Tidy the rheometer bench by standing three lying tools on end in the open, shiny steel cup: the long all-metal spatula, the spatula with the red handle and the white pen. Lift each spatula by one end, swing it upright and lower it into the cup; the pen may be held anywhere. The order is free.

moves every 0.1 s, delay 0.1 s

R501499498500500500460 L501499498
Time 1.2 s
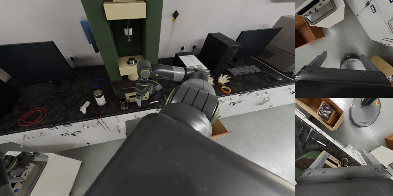C552 R497627344500600500446500416110e568589349 L347673256500600500554500584110e406614212

R501499499500503500460
R501500499499507500460
R503501501498511500500
R504503503497514501460
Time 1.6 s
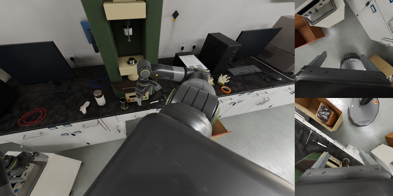C552 R497628345500600498438499422085e569587350 L347673256500600500554500584110e406614212

R506506504497516501460 L501499499
R508509507497517500466
R509511509497518500500
R510513511497518501500
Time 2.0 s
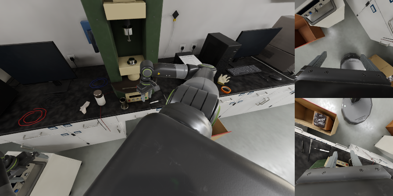C552 R500632348498600493420495440036e574581349 L347673256500600500554500584110e406614212

R512515513497518501500
R513516515497518500500
R514518516496518500500
R514519517496518501500
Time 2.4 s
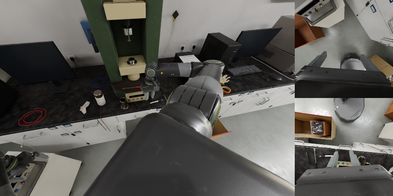C552 R505640356495599488407491465036e579576347 L347673256500600500554500584110e406614212

R515520518497518501500
R516520518497518500500
R516521519497518500500
R516522520497518501500
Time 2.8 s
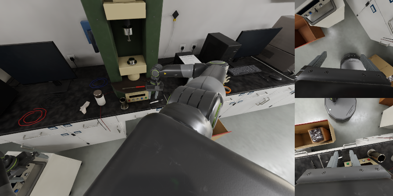C552 R511648363492599485401490489036e582576345 L347673256500600500554500584110e405614212

R516522520497518501500
R516523520497518500500
R516523520497518500500
R516523520497518500500
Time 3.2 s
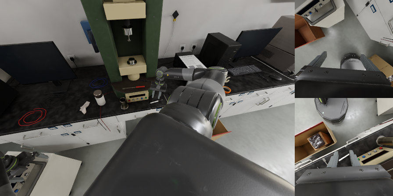C552 R518660374486597482403489521036e582584342 L347673256500600500554500584110e405614212

R515522520498518500500
R515522520498518500500
R515522519497518500500
R514521518497518500500
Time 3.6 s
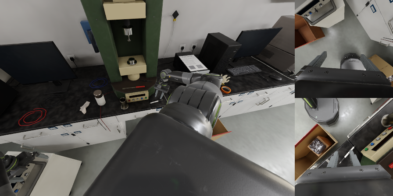C552 R525671384480596482413491548036e579592340 L347673256500600500554500584110e405614212

R513520517497518500500
R512520516497518500500
R510519515497517501500
R510518514498517501500
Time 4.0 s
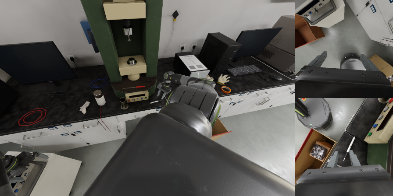C552 R530680392475595483429494570036e574599340 L347673256500600500554500584110e405614212

R509516512498518500500
R507515509497518500500
R505513507497517500500
R503511505497516500500
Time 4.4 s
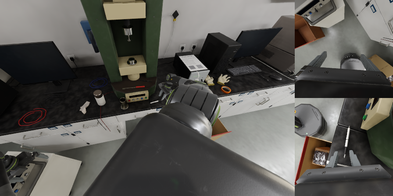C552 R533687396471594485448497585036e569602340 L347673256500600500554500584110e405614212

R502507503498514500500
R501504501499511500500
R501502499499506500500
hold
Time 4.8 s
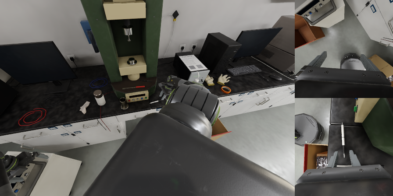C552 R534690398468594488465500594036e566605341 L347673256500600500554500584110e405614212

hold
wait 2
R500498497
R500497497
hold
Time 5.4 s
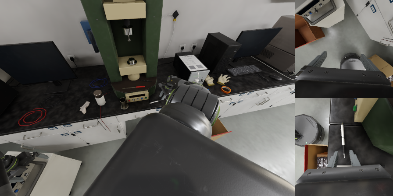C552 R533690397468594488465500594036e566605340 L347673256500600500554500584110e405614212

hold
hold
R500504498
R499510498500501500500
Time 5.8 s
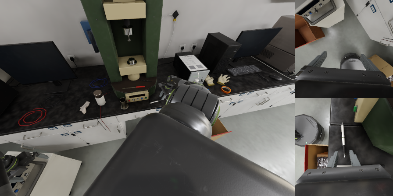C552 R533691398468594488465500594036e566605340 L347673256500600500554500584110e405614212

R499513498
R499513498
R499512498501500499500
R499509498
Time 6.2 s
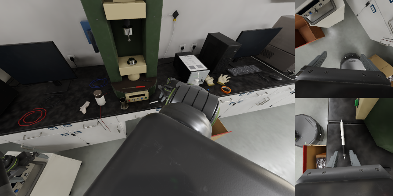C552 R533697397468594488466500594036e560608340 L347673256500600500554500584110e405614212

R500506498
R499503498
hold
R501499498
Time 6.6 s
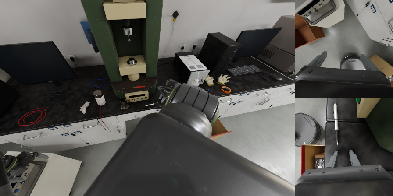C552 R532699397468594488466500594036e558610341 L347673256500600500554500584110e406614212

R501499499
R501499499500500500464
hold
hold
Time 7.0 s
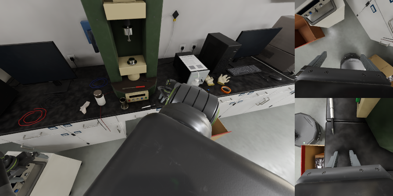C552 R533699397468594488466500594036e558610341 L347673256500600500554500584110e406614212

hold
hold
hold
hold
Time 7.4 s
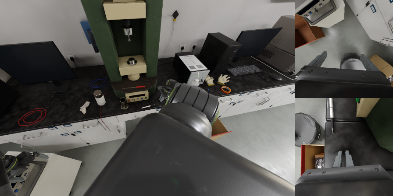C552 R533699397468594488466500594000e558609341 L347673256500600500554500584110e406614212

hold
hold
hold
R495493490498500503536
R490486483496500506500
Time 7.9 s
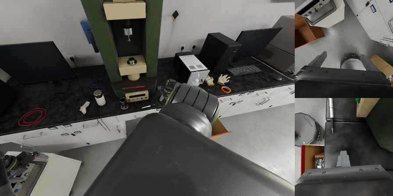C552 R532699397468594488466500594000e558610341 L347673256500600500554500584110e406614212

R484478478494500509500
R476474475494501512500
R470478477496502512500
R468486481498502510500
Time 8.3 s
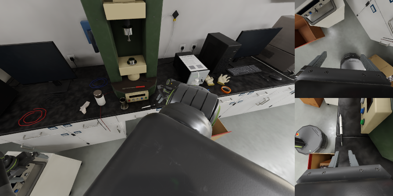C552 R522689387453586481467503594036e570607336 L347673256500600500554500584110e405614212

R475496487499502508500
R487503492500502507500
R496504496
hold
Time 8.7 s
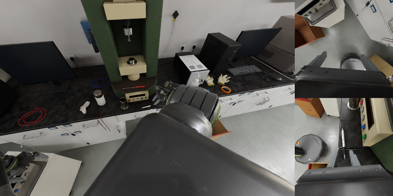C552 R515690383445581482469501595036e571609333 L347673256500600500554500584110e406614212

L501499498
hold
R500499499
R499504499
R498509498501500501500
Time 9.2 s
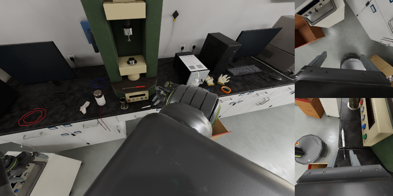C552 R515690383445581482469500595036e569610334 L347673256500600500554500584110e405614212

R498512498
R498512498500499500500
R497510498500499500500
R498508498
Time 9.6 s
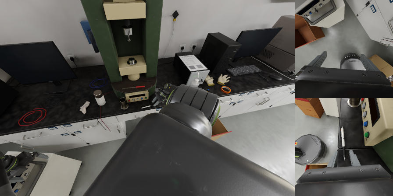C552 R514696383444581481468500595036e565613333 L347673256500600500554500584110e405614212

R499506498
R499504498
hold
hold
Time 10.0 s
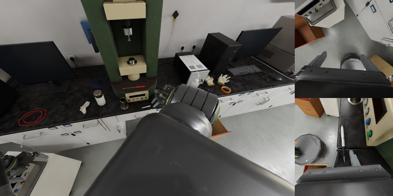C552 R513699382444581481468500595036e563615333 L347673256500600500554500584110e405614212

R500498499500500500464
hold
hold
R501499499
hold
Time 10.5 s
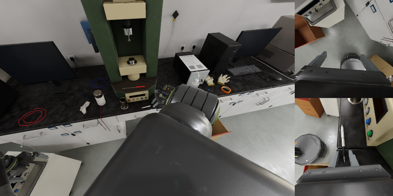C552 R513698382444581481468500595023e563615333 L347673256500600500554500584110e405614212

hold
hold
hold
R500487499499502500500
R499475499496504500500
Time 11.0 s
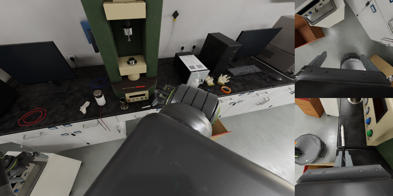C552 R513698383444581481469500595008e564614333 L347673256500600500554500584110e405614212

R497469496492506500500
R493468492488508500500
R489470490486510499500
R487473490485510498500
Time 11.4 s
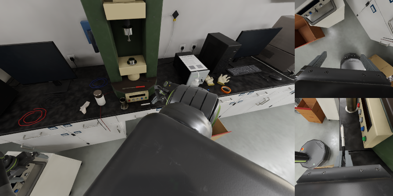C552 R511685381442578476479514597008e571608335 L347673256500600500554500584110e405614212

R486475490485510498500
R485476490485511498500
R484478491485511497500
R483479492486511496500
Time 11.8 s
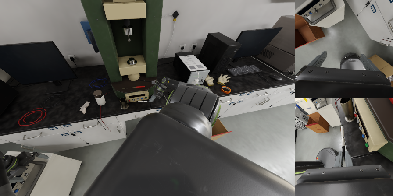C552 R504675377441574468496536593008e572605337 L347673256500600500554500584110e405614212

R482480492486512496500
R482481493486512496500
R482481494486511496500
R482481495487511495500
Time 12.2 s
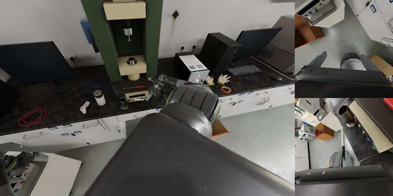C552 R496666374440571463515555582008e571603339 L347673256500600500554500584110e405614212

R481482495487512495500
R482483496487513495500
R482483496488512495500
R481484497488512495500
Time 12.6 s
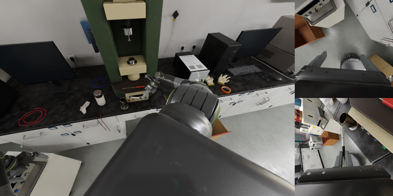C552 R488659373438568460533568565008e568603341 L347673256500600500554500584110e406614212

R481485497488513494500
R481485497488513494500
R482485498488513495500
R482485499488513495500
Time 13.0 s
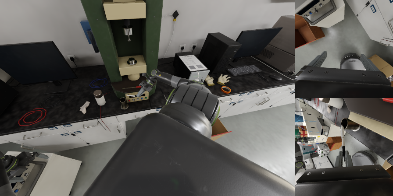C552 R480653372437566460551574544008e565603342 L347673256500600500554500584110e406614212

R482486499488513494500
R482487499488513494500
R483487500489513495500
R483487500489513495500
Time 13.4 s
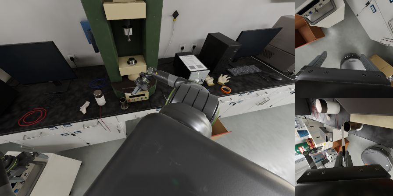C552 R472648372435565460562575521008e562604344 L347673256500600500554500584110e406614212

R483488500489514495500
R483488500489514495500
R484489500489513494500
R485490501489513494500
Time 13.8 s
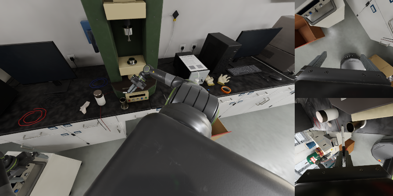C552 R464642373432564464571570492008e557605345 L347673256500600500554500584110e406614212

R485490501489514495500
R486490501489514496500
R487491502489514495500
R487492502488514495500
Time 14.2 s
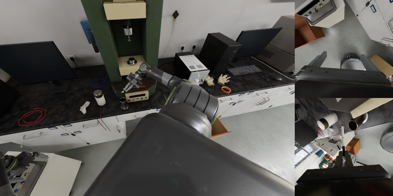C552 R458639374430563467572562469008e554605346 L347673256500600500554500584110e406614212

R487493501489514496500
R488493502489514496500
R489494502489514495500
R489495502489514495500
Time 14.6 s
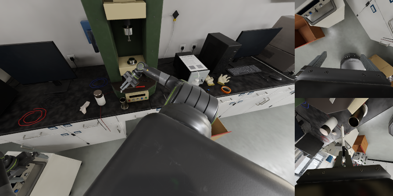C552 R451636376428563471565547441008e549607347 L347673256500600500554500584110e406614212

R490496502489514496500
R491497502489514496500
R492498502489514496500
R492499502489514496500
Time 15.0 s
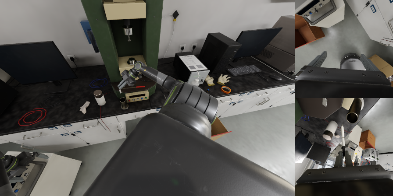C552 R447635377427564475555533423008e547608347 L347673256500600500554500584110e406614212

R493500503489514495500
R495501503490514495500
R496503502490514495500
R497505502489514496500
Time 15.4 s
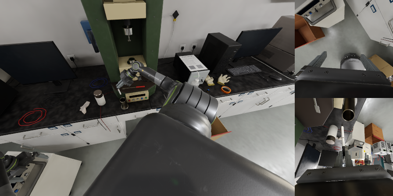C552 R444635379427565480538515409008e544609347 L347673256500600500554500584110e406614212

R498507502490514496500
R499509502492513496500
R501509501493510496500
R502508500495506497500
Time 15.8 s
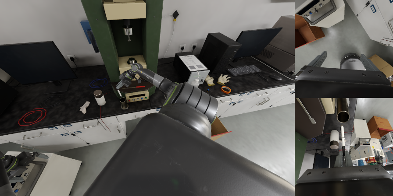C552 R443639380428568486517498401008e542611345 L347673256500600500554500584110e406614212

R501505499498503499500
hold
R501499498
hold
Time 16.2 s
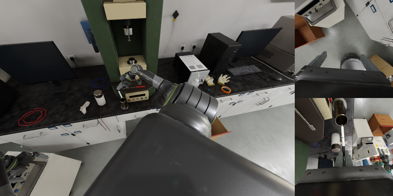C552 R443642381428569487513494401008e542612345 L347673256500600500554500584110e406614212

hold
hold
R500507498
R501516498
R501523498
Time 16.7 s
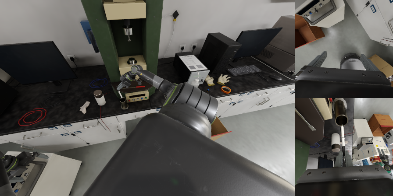C552 R443644381428569487513494401008e541614343 L347673256500600500554500584110e406614212

R501526498
R502528499
R503529499
R503528498
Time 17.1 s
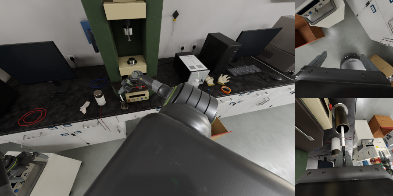C552 R444656381428568486513494401008e539618339 L347673256500600500554500584110e406614212

R503525497
R502520498
R502515499
R501511499
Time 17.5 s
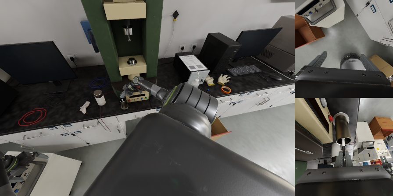C552 R445667380428568487513494401008e537621337 L347673256500600500554500584110e406614212

R501508498
R501503498
R501500499
hold
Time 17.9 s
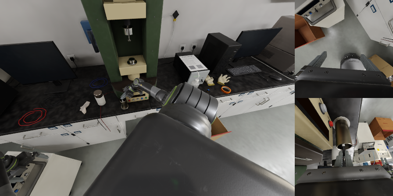C552 R445670380428569487513494401008e536622336 L347673256500600500554500584110e406614212

hold
R500498498500500500522
hold
R501499499
R501499499
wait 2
